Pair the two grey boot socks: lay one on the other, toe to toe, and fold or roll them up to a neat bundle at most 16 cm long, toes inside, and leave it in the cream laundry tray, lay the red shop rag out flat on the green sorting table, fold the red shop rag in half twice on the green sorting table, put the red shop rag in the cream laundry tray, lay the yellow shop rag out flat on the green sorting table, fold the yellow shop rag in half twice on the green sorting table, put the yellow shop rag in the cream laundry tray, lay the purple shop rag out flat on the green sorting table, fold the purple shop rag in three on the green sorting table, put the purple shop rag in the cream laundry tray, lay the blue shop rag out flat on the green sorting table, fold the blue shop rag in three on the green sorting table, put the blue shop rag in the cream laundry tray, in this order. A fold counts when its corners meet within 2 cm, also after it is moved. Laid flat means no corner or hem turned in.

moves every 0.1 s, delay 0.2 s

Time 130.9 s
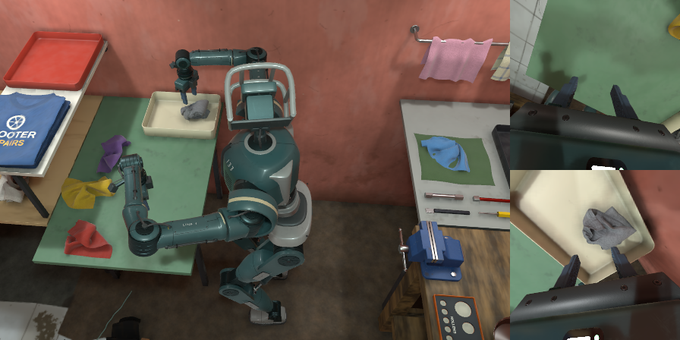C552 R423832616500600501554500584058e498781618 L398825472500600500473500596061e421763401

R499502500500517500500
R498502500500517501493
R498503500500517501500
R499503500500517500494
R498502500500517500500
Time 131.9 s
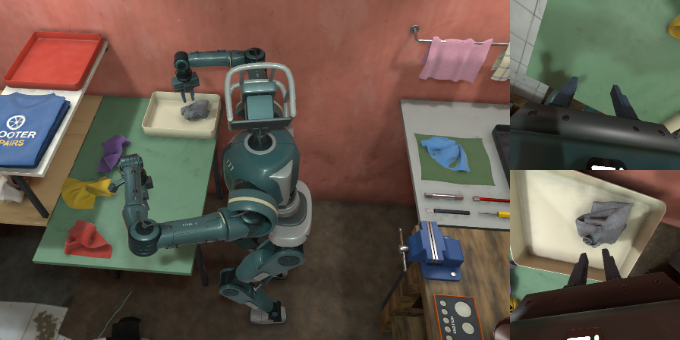C552 R422834617500600500594500535027e496781618 L398825472500600500473500596061e421763401

R499502500500510500500
R499501500500504500500
R500500500
hold
hold
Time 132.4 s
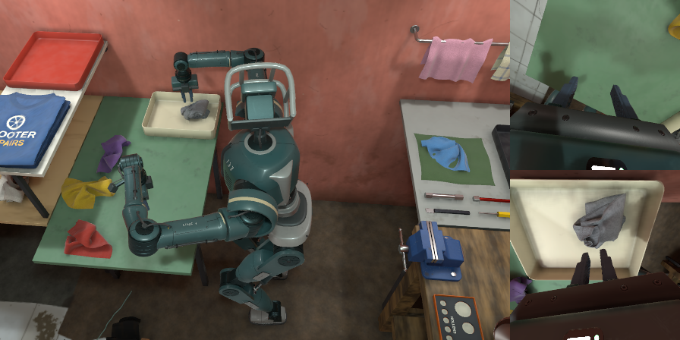C552 R421835617500600500599500513020e496782618 L398825472500600500473500596061e421763401

hold
R507511506500500500496
R514521512500500500492
R516525513
R513523510
R508521506
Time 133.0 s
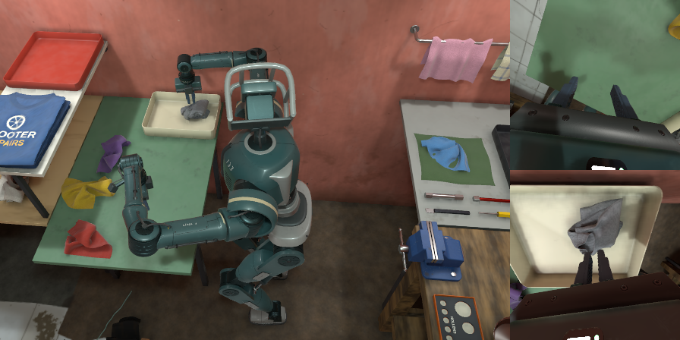C552 R425841620500600500599500513012e499782618 L398825472500600500473500596061e421763401

R503519504
R501519501
R500518500500500500503
R500516500500500500503
R500515500500500500496
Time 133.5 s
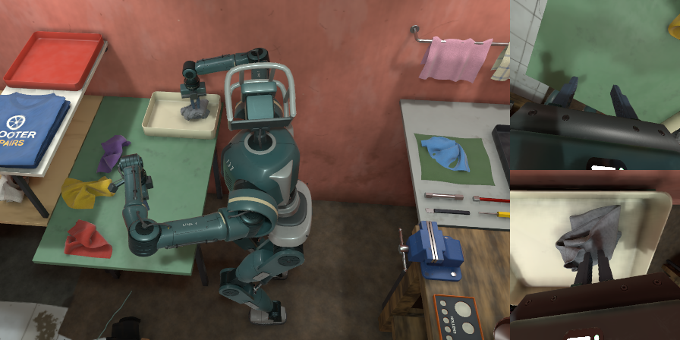C552 R428852622500600501599500514013e501782618 L398825472500600500473500596061e421763401

R500512500
R500508500500500500508
R498504499
R496502499500500500514
R494501499
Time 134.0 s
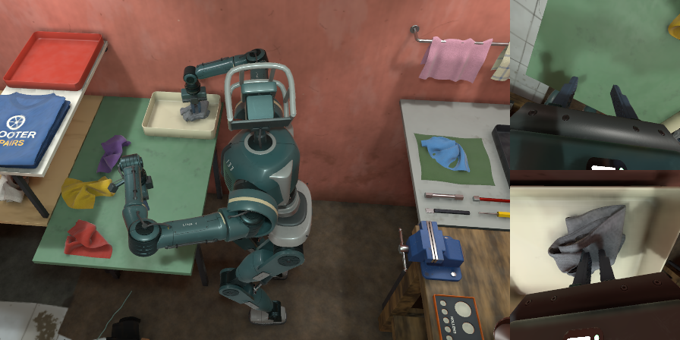C552 R428858623500600501599500514018e500783618 L398825472500600500473500596061e421763401

R494501500500500500512
R494501500
R494501499500500500512
R494500499
R494500500500500500511
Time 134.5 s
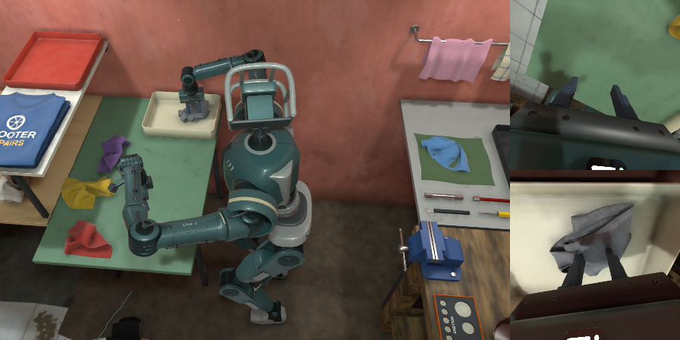C552 R425858622500600501599500514043e497784618 L398825472500600500473500596061e421763401

R494500500
R494501499500500500511
R494501499
R494500499500500500512
R494500500
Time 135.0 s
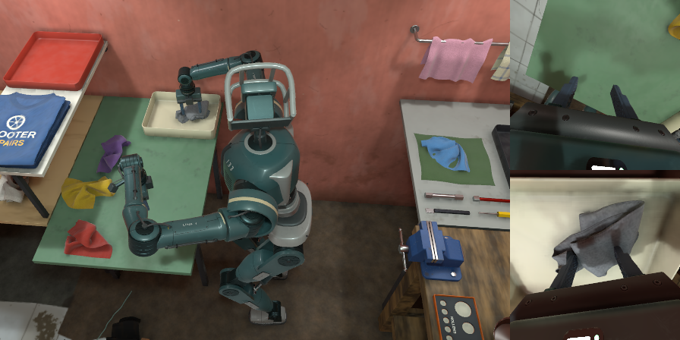C552 R422858621500600500599500514069e494785618 L398825472500600500473500596061e421763401

R494500500500500501512
R494500499
R494500499500500500512
R494500499
R493500499500500500506
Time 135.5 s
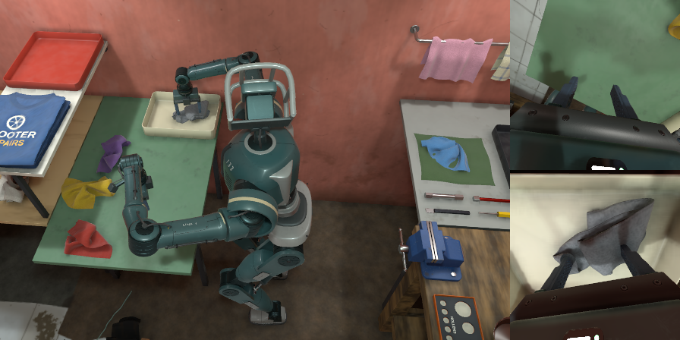C552 R419858621500600500599500514094e492786618 L398825472500600500473500596061e421763401

R495500500
R497500500
R498499500
R498497500
R497491500
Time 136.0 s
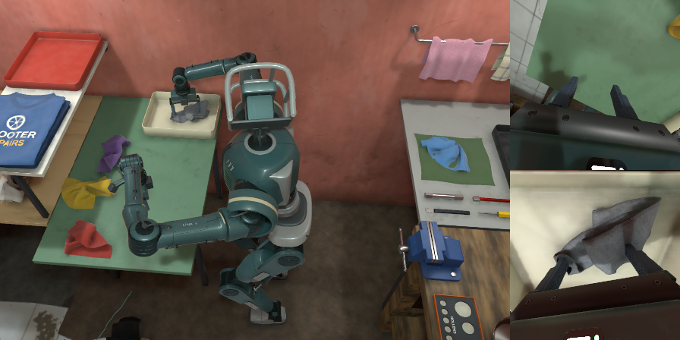C552 R416858621500600500599500514105e489786617 L398825472500600500473500596061e421763401

R496484499
R494476499
R493472499
R495480500
hold
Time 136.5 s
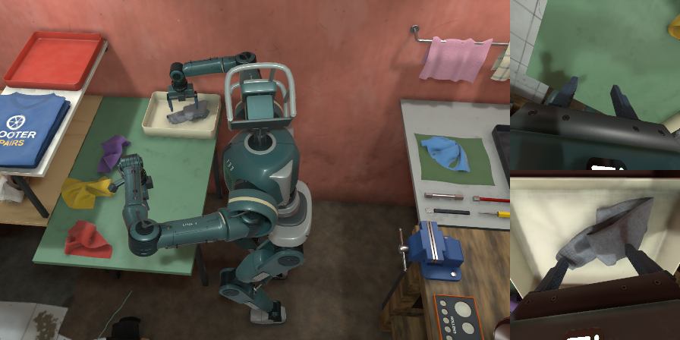C552 R414849620500600500599500514105e488786617 L398825472500600500473500596061e421763401

R500500500
hold
hold
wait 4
R502501501500497500488
R504502502500494500475
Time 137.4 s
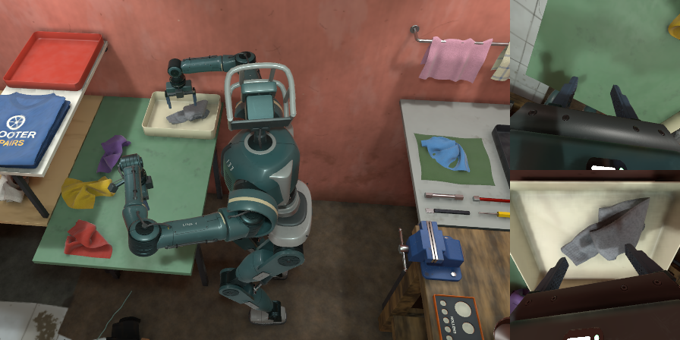C552 R413846620500600500599500514105e487785617 L398825472500600500473500596061e421763401

R505504502500492500500
R504505501500492500473
R504506501500492500500
R503507501500492500478
R502508501500492500500
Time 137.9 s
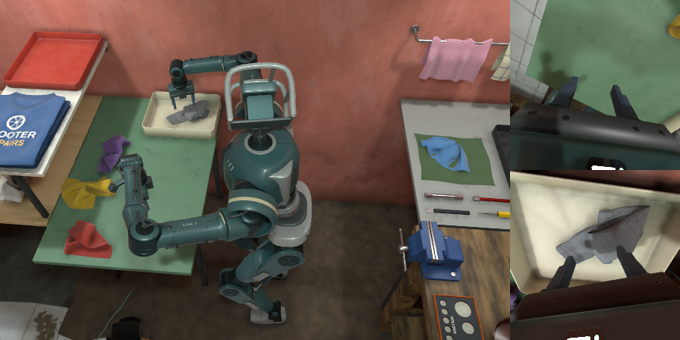C552 R415848621500600500597500525072e489785617 L398825472500600500473500596061e421763401

R501509501500493500500
R501511500500496500500
R501513500
R500516500
R500517500
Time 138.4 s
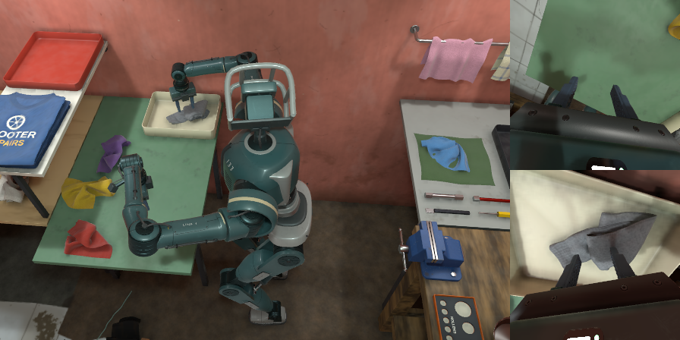C552 R416853621500600500593500536054e490786617 L398825472500600500473500596061e421763401

R500514500
R500510500500500500494
R501506500
R502503501500500500494
R503502501
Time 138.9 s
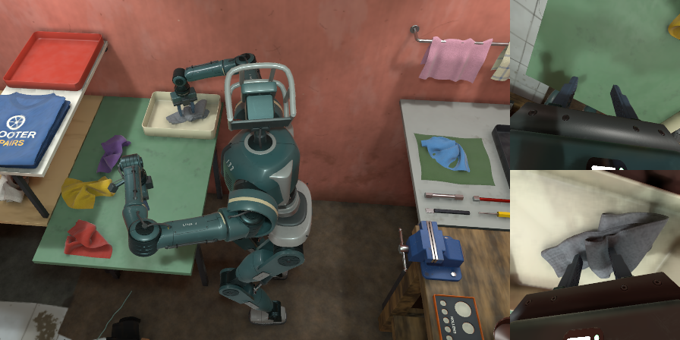C552 R416860622500600501593500536048e488787617 L398825472500600500473500596061e421762401

R503502501500500501494
R503501501
R504501501499500500493
R504502501
R503502502500500500494
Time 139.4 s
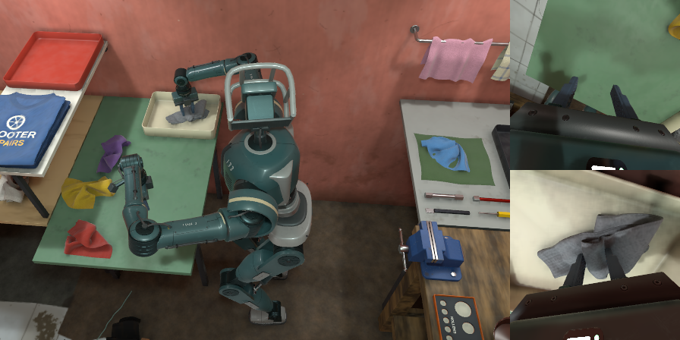C552 R417860622499600501593500536032e490787617 L398825472500600500473500596061e421763401

R504502502
R504502501500500500494
R504502501
R503501501500500500494
R504502502
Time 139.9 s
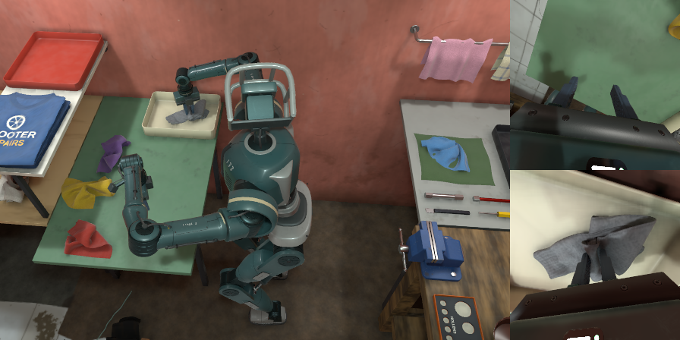C552 R419860623500600500593500536018e491786617 L398825472500600500473500596061e421763401

R504502501500500500495
R504502501
R504502501
hold
hold
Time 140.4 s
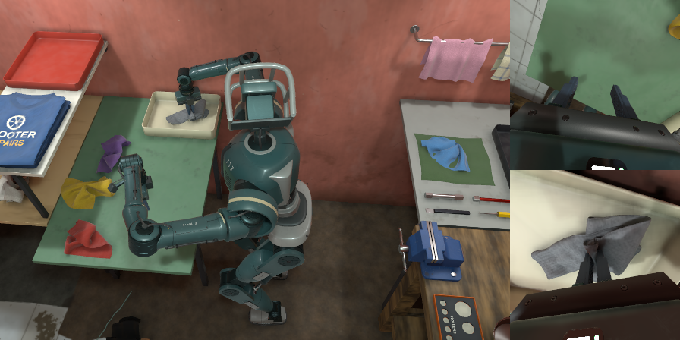C552 R421860623500600501593500536008e493786618 L398825472500600500473500596061e421763401

hold
hold
R501501501
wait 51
R502495500
R503487499
R503483499
R502482499
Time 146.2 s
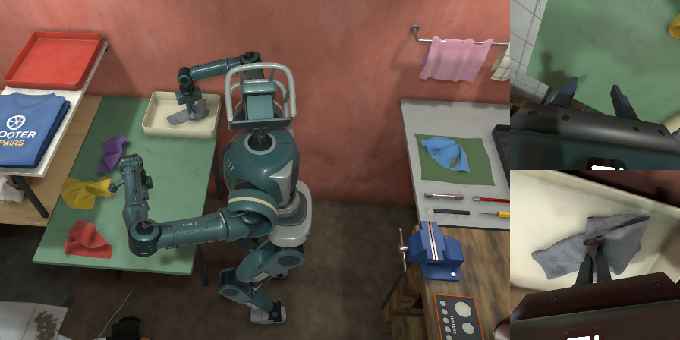C552 R421859623500600501593500536008e494786618 L398825472500600500473500596061e421763401

R502482499
R502481499
R503482499
R503484499
R501490499
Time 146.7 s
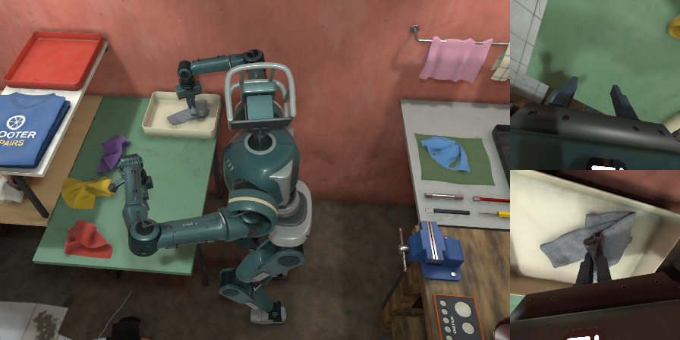C552 R423849623500600501593500536008e497783618 L398825472500600500473500596061e421763401

R500496499
hold
hold
hold
R501489499504502501500
R503477498508504503500
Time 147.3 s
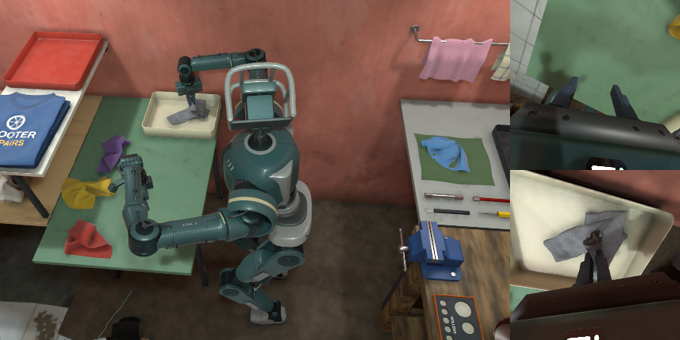C552 R423845622500600500593500536008e498783618 L398825472500600500473500596061e421763401

R503471497510505503500
R503471497510505503500
R502472497509505503500
R503472497509505503500
R502471496509506502500
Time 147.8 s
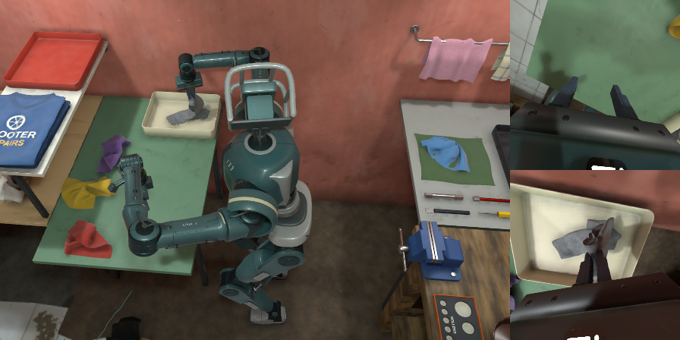C552 R425832621495599515596500529008e501781618 L398825472500600500473500596061e421763401

R502470496509506501500
R501468495509506501500
R501465494510506501500
R501464493510506501500
R501467494509506501500e486496499 Le500500501
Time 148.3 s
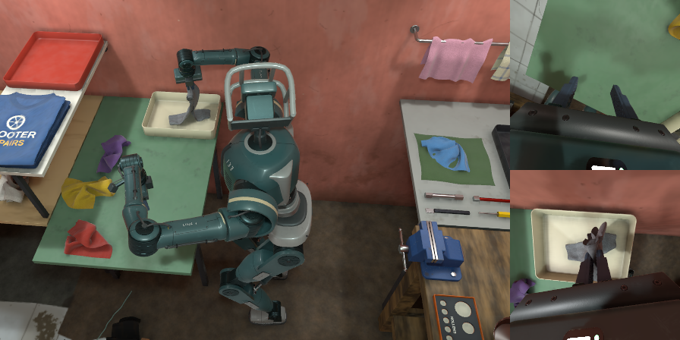C552 R426816619494595532598500518008e500780618 L398825472500600500473500596061e421763401

R501476495506504501500e490494498
R500484497504503501500e494492499 Le500501500
R500490498504502500500e497491498
R500491498504502500500e497488499 Le500500500
R500490498504503500500e498485498
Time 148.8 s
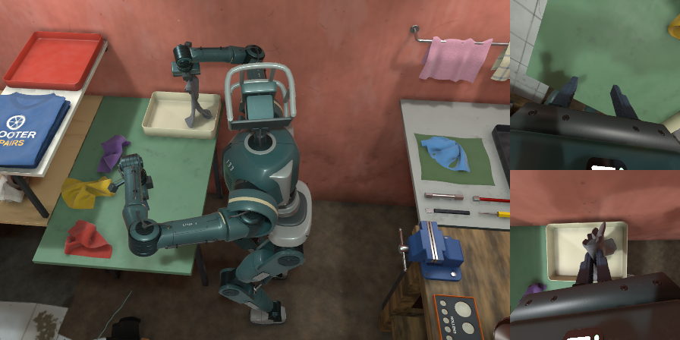C552 R426803616495590544599500510008e494778618 L398825472500600500473500596061e421763401

R501489499505504501500e499483498
R501489500506505501500e498484498
R501492500506504501500e498487498
Re500492499
R500499500501501500500
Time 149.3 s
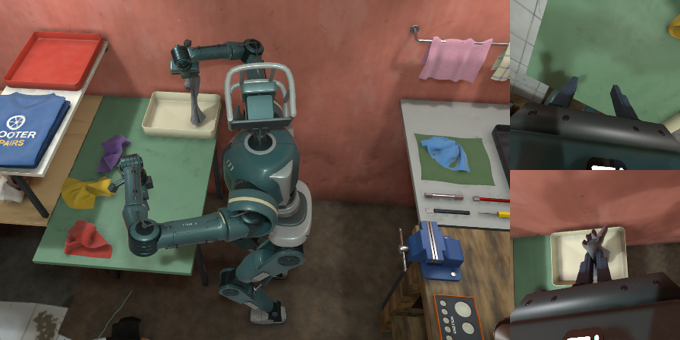C552 R426798615498586552600500504008e493770617 L398825472500600500473500596061e421763401

hold
hold
hold
hold
hold
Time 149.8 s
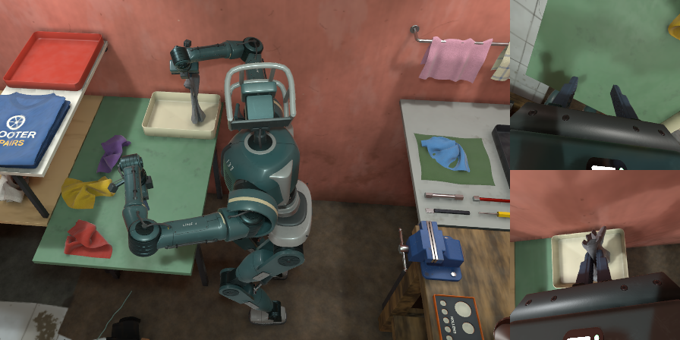C552 R426797615498585553600500503008e493768617 L398825472500600500473500596061e421763401

hold
hold
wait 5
R495503504
R490506508499500500500
R487507508
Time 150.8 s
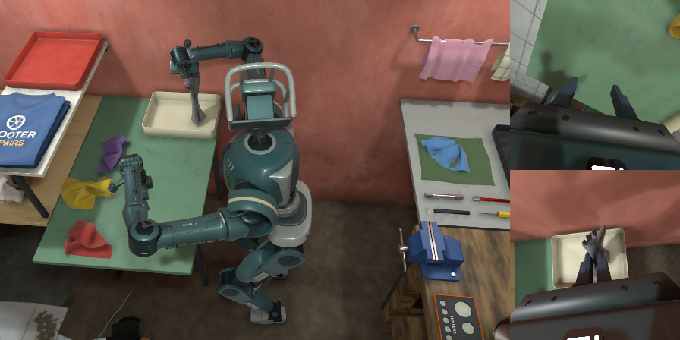C552 R426797615498585553600500503008e493768617 L398825472500600500473500596061e421763401

R486508507499500500500
R485508505
R485508504
R484508503
R483508502
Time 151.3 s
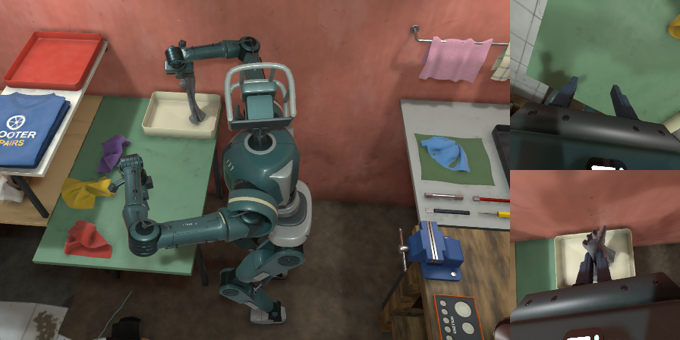C552 R420801619498585552600500503008e489766616 L398825472500600500473500596061e421763401

R483508502
R483508502
R484509502
R486510501
R486512501e490495496
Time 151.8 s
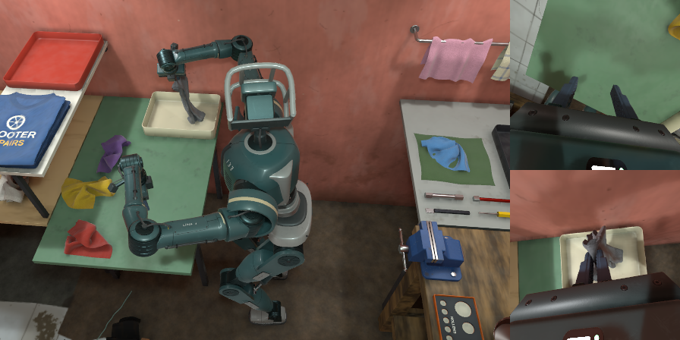C552 R411806620498585552600500503008e482764614 L398825472500600500473500596061e421763401

R486513501
R486514501
R486515501499500500500
R487514501
R489512500
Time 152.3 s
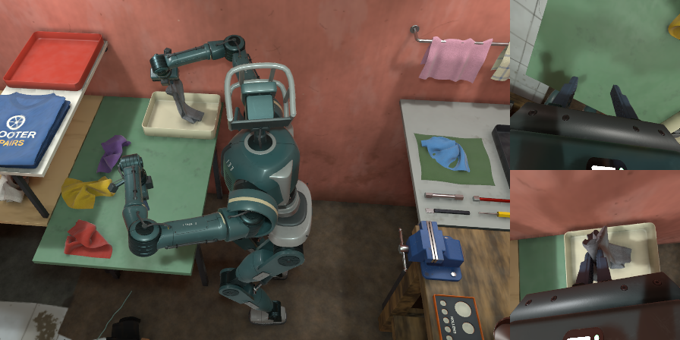C552 R403812620498585552600500503008e476762612 L398825472500600500473500596061e421763401

R493510500
R495506500
R498502501
R499501500
hold
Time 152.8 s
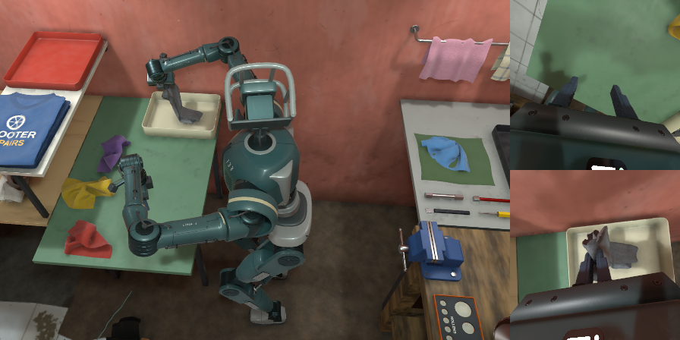C552 R398818621498586552600500503008e471763610 L398825472500600500473500596061e421763401

hold
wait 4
R508500499500501500500
R516500498500502500500
R519500498499503500500
R518500498499504500500
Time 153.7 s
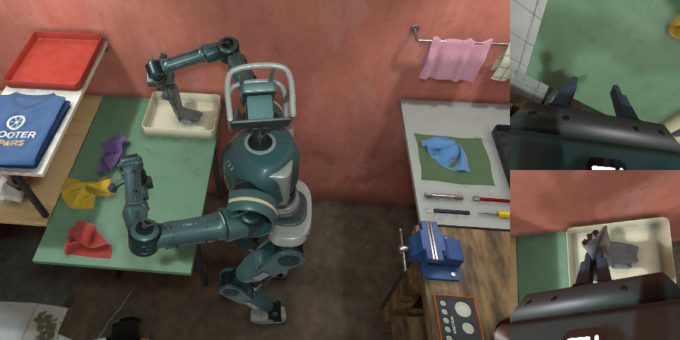C552 R399818621498586552600500503008e472763610 L398825472500600500473500596061e421763401

R517500498499504500500
R516501498499504500500
R516502498500505500500
R516504498500505500500
R515506497499506500500
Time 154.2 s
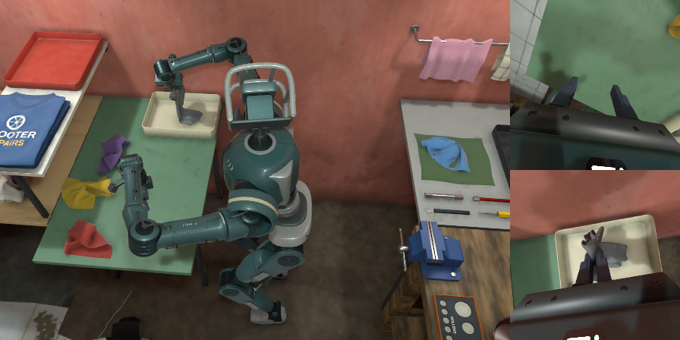C552 R408819619501587550600501496008e479766614 L398825472500600500473500596061e421763401

R515508497499506500500
R514510497499506500500
R513512497499506500500
R512512497499506500500
R512512498500506499500
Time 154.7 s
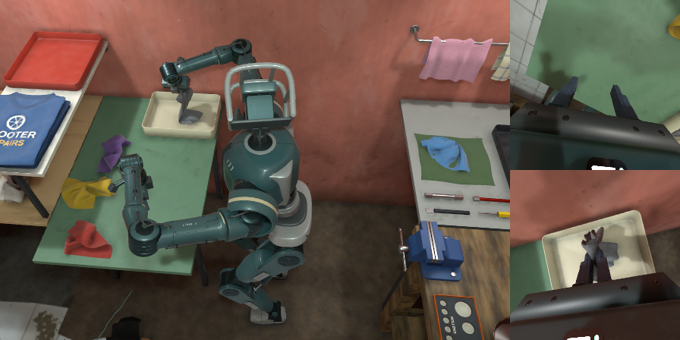C552 R416822618506587549599501486008e484769615 L398825472500600500473500596061e421763401

R512512498499506500500
R511512498499506500500
R511512498499506500500
R511513498499506500500
R510513498499506501500
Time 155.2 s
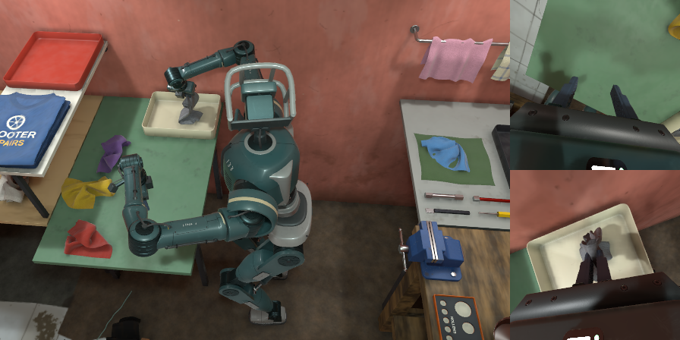C552 R423828617511588547597500476008e486772616 L398825472500600500473500596061e421763401

R508513498499506501500
R506513499498506500500
R504513499498506500500
R502515500498505501500
R500516500498504501500
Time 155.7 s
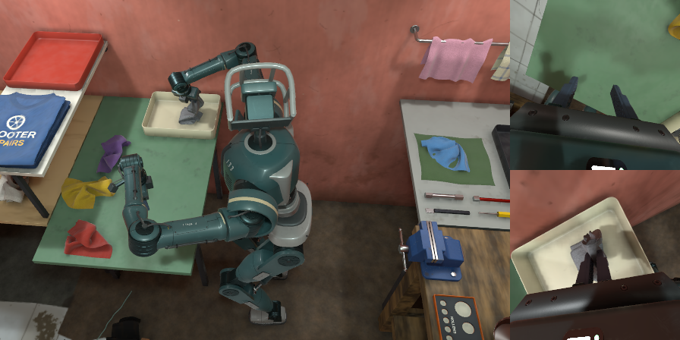C552 R428835616516589543594500465008e488774617 L398825472500600500473500596061e421763401

R500516500498503501500
R499515500498503501500
R499512500498503501500
R499508500498503501500
R500504500
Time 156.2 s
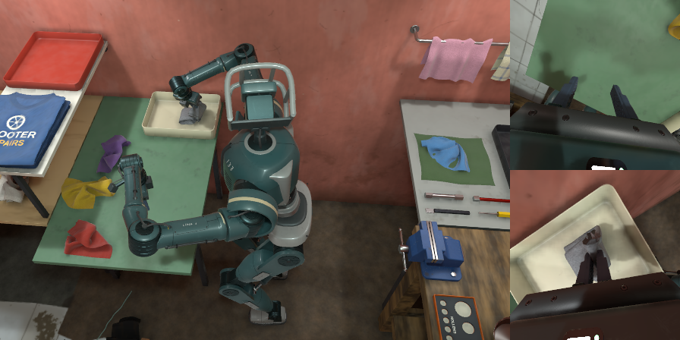C552 R428844616518590539591500458008e487775617 L398825472500600500473500596061e421763401

hold
hold
hold
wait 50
R495501501495498496500
R490502503491496492500
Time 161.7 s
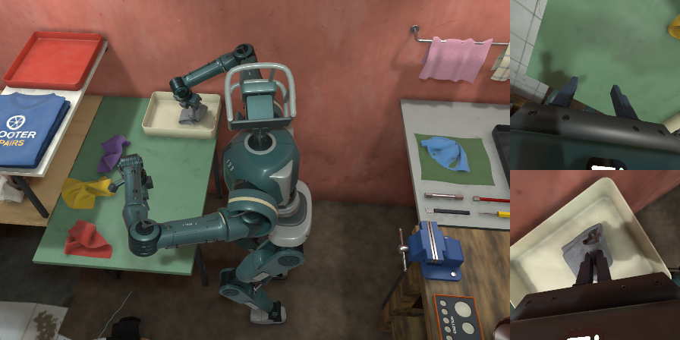C552 R428846616518591537590500456008e487776617 L398825472500600500473500596061e421763401

R487504504489494490500
R489505504488494490500
R491507503488495491500
R491509503488496492500
R491512502488496493500
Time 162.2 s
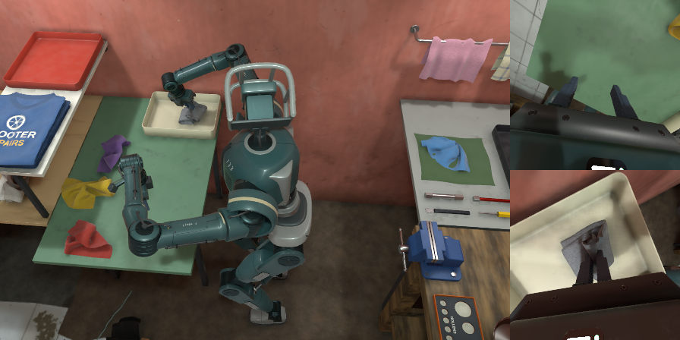C552 R423848618529593523592480465008e479774615 L398825472500600500473500596061e421763401

R492514502487497493500
R493513502487497493500
R494512502488497493497
R496508501490497494500
R498504500493497495504
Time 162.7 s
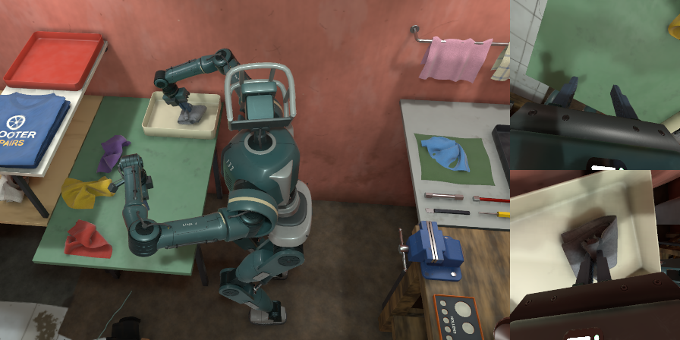C552 R419854619541591504589461478008e467777610 L398825472500600500473500596061e421763401

R498501500496499497500
R498500500498500499508
hold
R500500500500500500507
hold
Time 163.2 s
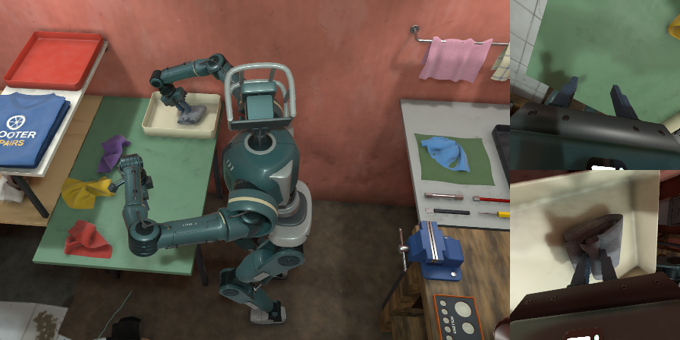C552 R417856619547588496587453485019e460780607 L398825472500600500473500596061e421763401

R499500501501500500508
hold
R499499500500500500507
hold
R500498500
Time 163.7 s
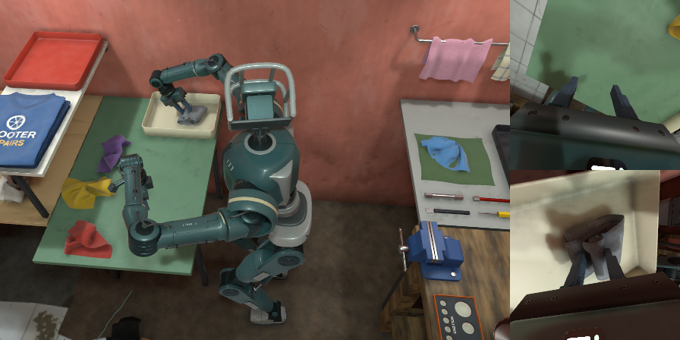C552 R417856620547588497587453485039e460780606 L398825472500600500473500596061e421763401

hold
hold
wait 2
R495492500500498504504
R490484500499496508507
R489480499499496510500
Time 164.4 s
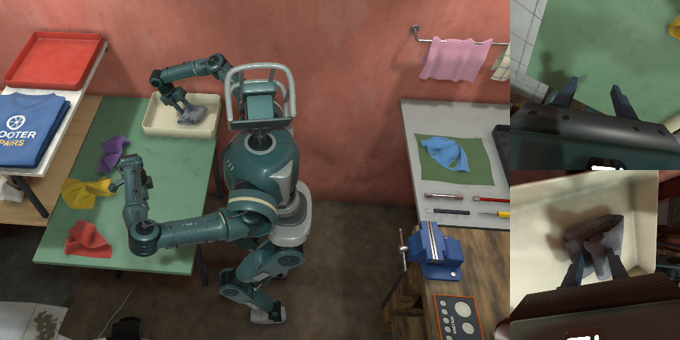C552 R417855619547588497587453485042e460780606 L398825472500600500473500596061e421763401

R492481498499496510504
R496481496500494510500
R499481495500493510506
R501480492501491511500
R503480490502490511506
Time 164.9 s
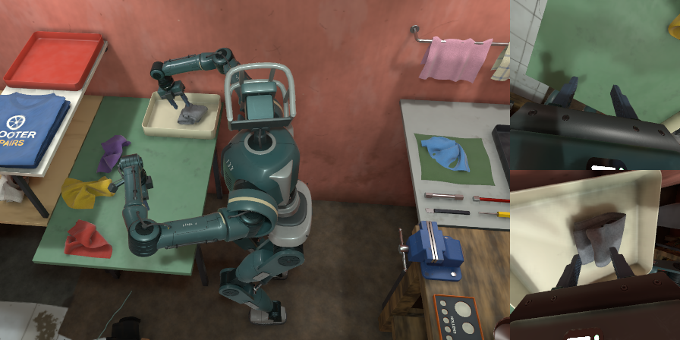C552 R413846618531595499595468493053e468775611 L398825472500600500473500596061e421763401

R506480486502490511500
R508481483502490511505
R510481481502490511500
R511481481501490511500
R508488487501494507500
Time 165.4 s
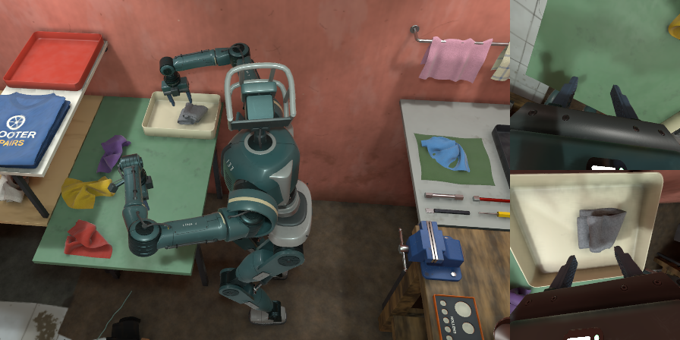C552 R415835612511599506599489510070e483774616 L398825472500600500473500596061e421763401

R503496495500498502500
hold
hold
hold
hold
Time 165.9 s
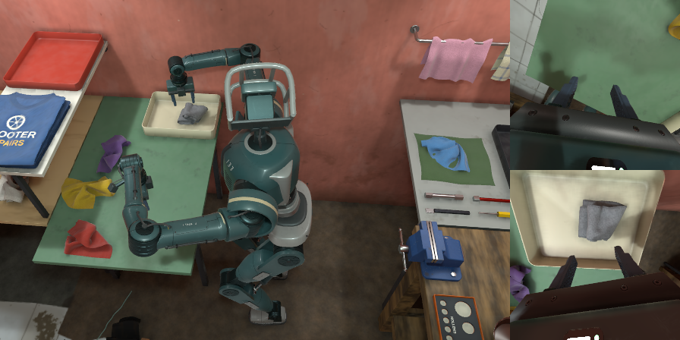C552 R418830607500600507598499519070e492776618 L398825472500600500473500596061e421763401

R496501501500507500503
R492502502499514500506
R491503502499517501500
R491504501499518501503
R492505502499518501500
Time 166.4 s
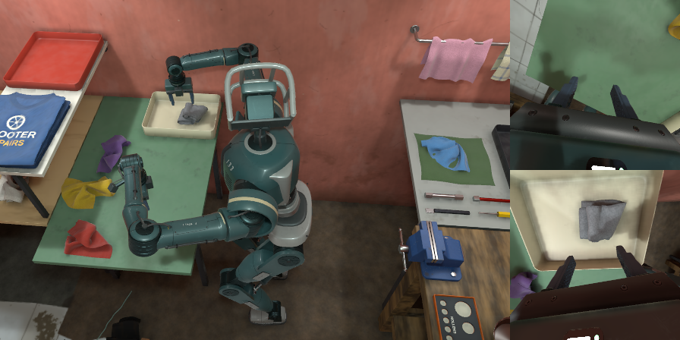C552 R416830607501600506600499506076e490775617 L398825472500600500473500596061e421763401

R493507502499517501503e492496498
R494508502499517501500
R494508502499517501500
R495510502499517501500
R496511502499517501505
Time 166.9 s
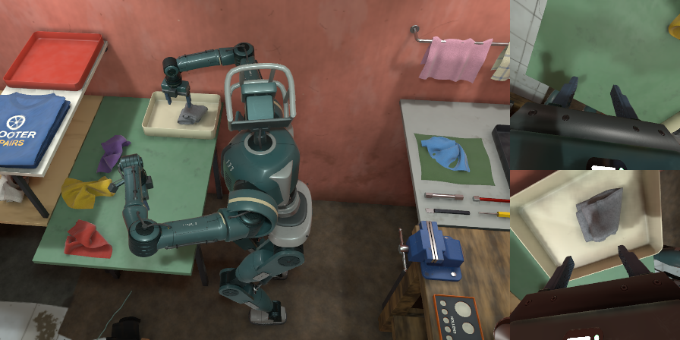C552 R412834608501600504596500473082e486774616 L398825472500600500473500596061e421763401

R496512502499517501500
R496512502500517501503
R497513501500517501500
R498514501499517501503
R498514502499517501500
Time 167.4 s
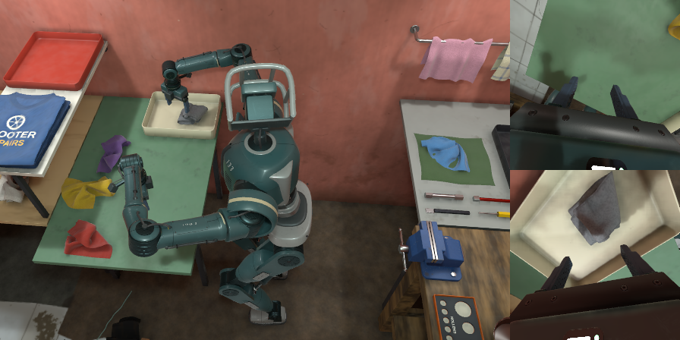C552 R410840609500600503583501444090e483775616 L398825472500600500473500596061e421763401

R499514502499517501500
R499515502499514501500
R500517502499510500500
R501522501500505500500e496501499
R502527501500502500500
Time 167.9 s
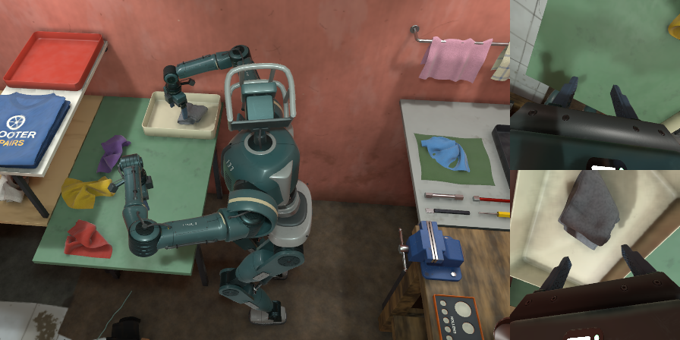C552 R409848610500600501564501423093e482777616 L398825472500600500473500596061e421763401

R502528502
R502526502
R503517502
R503508502
R505503503
